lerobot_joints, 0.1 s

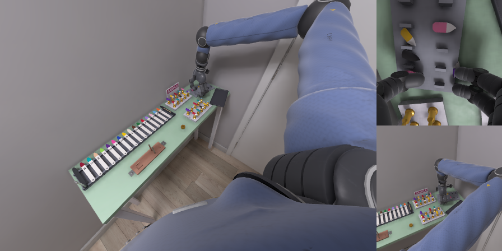R joints 111 52 -121 97 -69 9 -58, 808 -422 14, 9 4 -100, -97 -21 -10, 46, tips 0 -35 159, 15 34 160, -15 33 160. Torso joints 599. Base. Camera 126 -39 570, 58 -27 -77, -42 -91 0
{"j1.pos": 111.3, "j2.pos": 52.0, "j3.pos": -121.5, "j4.pos": 97.4, "j5.pos": -68.9, "j6.pos": 8.5, "j7.pos": -58.3, "grip.pos": 30, "thumb_x.pos": 0.0, "thumb_y.pos": -35.4, "thumb_z.pos": 158.9, "index_x.pos": 15.2, "index_y.pos": 33.9, "index_z.pos": 160.3, "middle_x.pos": -15.2, "middle_y.pos": 33.2, "middle_z.pos": 160.3, "t1.pos": 599.3, "forward.pos": 0.0, "left.pos": 0.0, "turn_left.pos": 0.0}

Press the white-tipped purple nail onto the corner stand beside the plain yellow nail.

{"j1.pos": 111.3, "j2.pos": 51.9, "j3.pos": -121.5, "j4.pos": 97.2, "j5.pos": -68.8, "j6.pos": 8.5, "j7.pos": -58.3, "grip.pos": 31, "thumb_x.pos": 0.0, "thumb_y.pos": -35.3, "thumb_z.pos": 159.0, "index_x.pos": 15.2, "index_y.pos": 33.7, "index_z.pos": 160.3, "middle_x.pos": -15.2, "middle_y.pos": 34.0, "middle_z.pos": 160.7, "t1.pos": 599.3, "forward.pos": 0.0, "left.pos": 0.0, "turn_left.pos": 0.0}
